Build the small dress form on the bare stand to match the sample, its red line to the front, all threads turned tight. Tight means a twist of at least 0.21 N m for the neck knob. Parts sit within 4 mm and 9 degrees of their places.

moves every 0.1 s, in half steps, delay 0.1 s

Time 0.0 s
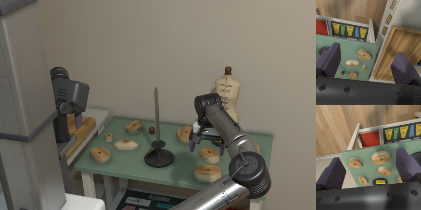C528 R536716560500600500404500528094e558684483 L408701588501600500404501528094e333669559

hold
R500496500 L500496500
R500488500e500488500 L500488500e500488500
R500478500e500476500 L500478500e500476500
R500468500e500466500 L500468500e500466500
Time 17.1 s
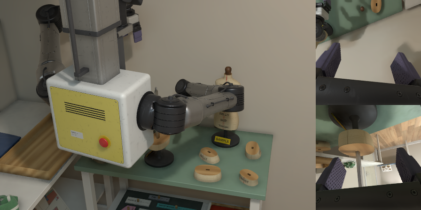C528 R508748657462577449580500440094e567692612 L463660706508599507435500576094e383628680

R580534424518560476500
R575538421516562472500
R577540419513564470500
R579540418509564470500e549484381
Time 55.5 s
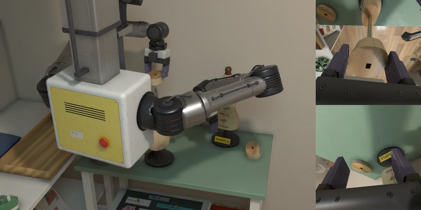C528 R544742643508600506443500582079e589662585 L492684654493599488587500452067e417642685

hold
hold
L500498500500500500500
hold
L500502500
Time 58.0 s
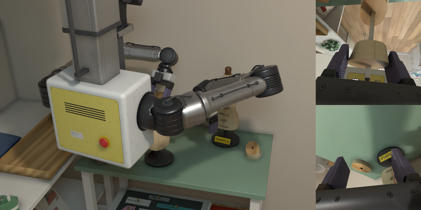C528 R544742643508599506443500582079e589662585 L491711653469581450584499445067e425668688

L500584500
L500568500500500500500
L500546500502500501522
L500524500
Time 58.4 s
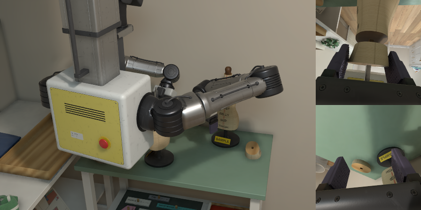C528 R544742643508599506443500582079e589662584 L491728652465575444584499446067e428679687

hold
hold
L500500500
hold
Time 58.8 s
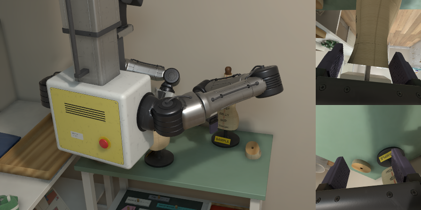C528 R544742643508599506443500582079e589662584 L491731652464575445584500445089e428681687

hold
hold
L511478522501496498500
L520460545501486498505
L508470559508458496500e462474513
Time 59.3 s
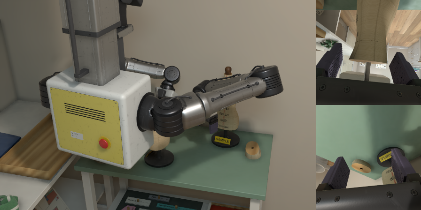C528 R544742643508600506443500582079e589662584 L493728655466576444585499448089e428680687

L490496558515430496500e418480522
L471518553518414498500e393490522
L466530550518412498500e388496516
L465532549519412501500e395490509
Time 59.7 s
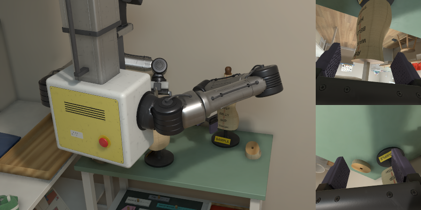C528 R544742643508600506443500582079e589661585 L490728668498583444600500498094e414676691

L465530549519412503500e404482503
L463530547517410507500e419482498
L461530546515412510500e433478496
L459530540514412512500e441476494
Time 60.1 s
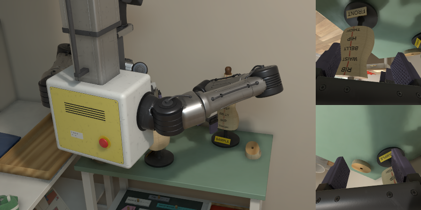C528 R544742643508600506443500582079e589662584 L482735678527590465580500560094e393673692

L456532533510410514500e451478494
L454532522505410513500e466480494
L452530514504410512500
L451528505501410513500
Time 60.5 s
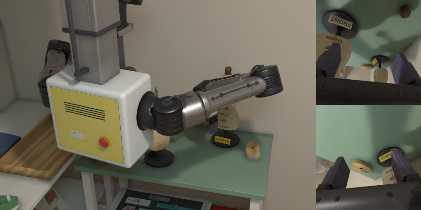C528 R544742643508600506443500582079e589662585 L473742684533594492525500597094e382669690

L450528495501410513500
L448530484499410512500
L446530473497408508500
L444530465496408507500e482530495
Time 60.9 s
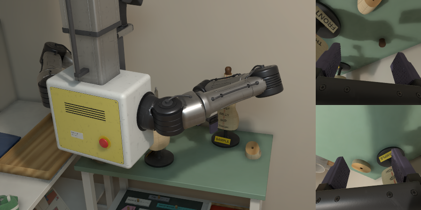C528 R544742643508599506443500582079e589662584 L461748683523597511459500591094e377671689

L444530457497410505500e486530495
L443528452495410504500
L442528446493408503500
L445528446494408501500
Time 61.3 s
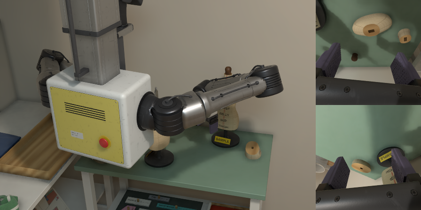C528 R544742643508600506443500582079e589662585 L449755673509598519410500544094e373678688

L445530446494410501500e482544488
L443530445494410501500e478542485
L443530445496410499500e472544481
L444540447497412498500e466548475
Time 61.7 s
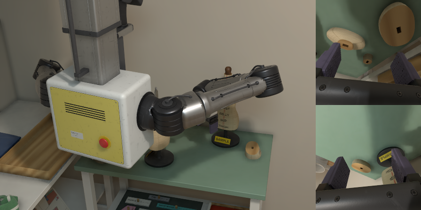C528 R544742643508599506443500582079e589662584 L436761661496599516403500478094e368688685

L449550454497420498500e466548472
L464556468497444498500e472540476
L478552485498470499500
L489532498
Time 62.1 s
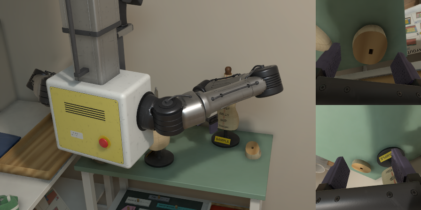C528 R544742643508600506443500582079e589662584 L427772652491599511425500433094e361698679

L497510501
hold
hold
L501514503
L497528505
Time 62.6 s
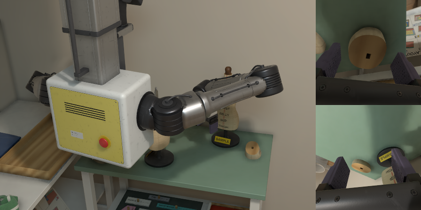C528 R544742643508600506443500582079e589662585 L426775652490599510427500431094e360700678

L497532505
L498526503500500500494
L499516502
hold
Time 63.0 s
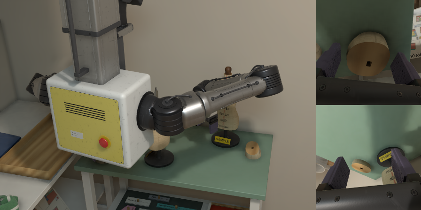C528 R544742643508600506443500582079e589662585 L426781653490599510427500431094e361703677

hold
L500500500500500500494
L500500500500500500494
L500500500500500500494
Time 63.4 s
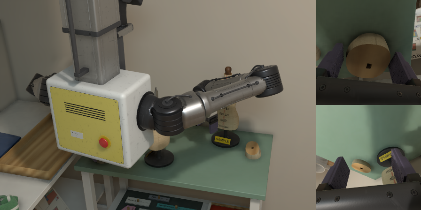C528 R544742643508599506443500582079e589662585 L425781653490599510427500432085e361703677

L500500500500500500494
L500500500500500500494
L500500500500500500494
hold
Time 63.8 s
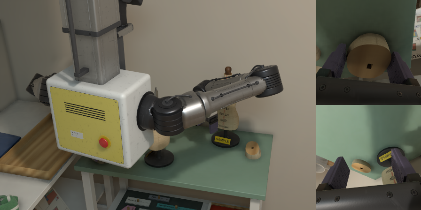C528 R544742643508599506443500582079e589662585 L426781653490599510427500432076e361703677

hold
L500494500500502500500
L505464503500506500500
L513432509500512500500e502460516
L534420521498534499500e518448527
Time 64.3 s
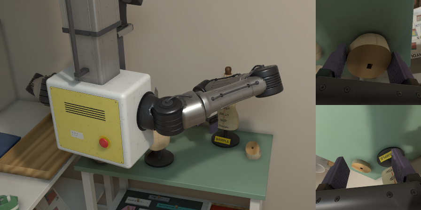C528 R544742643508600506443500582079e589662585 L426778654491599511426500433076e360702678

L556424531496556499500
L572432537496570499500
L577440540497576498500
L576444542496578499500e556446528
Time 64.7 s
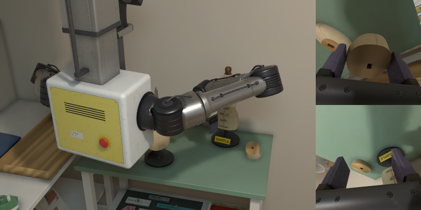C528 R544742643508599506443500582079e589662585 L437762659496599511406500465076e367691684

L576444542497576501500e555446525
L576444542497576501500e554450520
L575444539497576501500e549452516
L571444538497578501500e550454512
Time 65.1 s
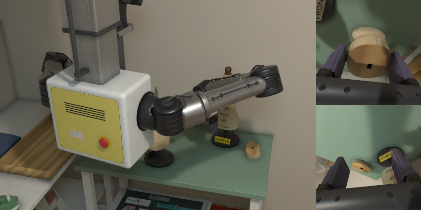C528 R544742643508599506443500582079e589662585 L453750668502600509402500522076e379680689

L567444536497578501500e547456510
L562442530497578501500
L555442525499578502500
L549442521500578500500
